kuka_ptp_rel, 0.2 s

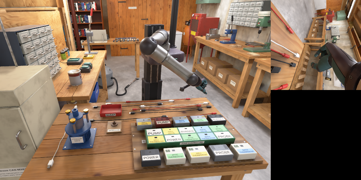R joints 34 89 51 109 -13 32 -167, 335 253 127, 20 68 -71, -92 38 11, 13, tips 15 27 124, 15 67 125, 6 44 74, -10 40 66, -22 39 60. Torso joints 904. Base. Camera 1221 -490 670, -87 21 -45, 25 97 -1

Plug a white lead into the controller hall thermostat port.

PTP_REL {A1 -3.93, A2 4.26, A3 0.90, A4 -4.31, A5 -8.28, A6 2.67, A7 1.05}
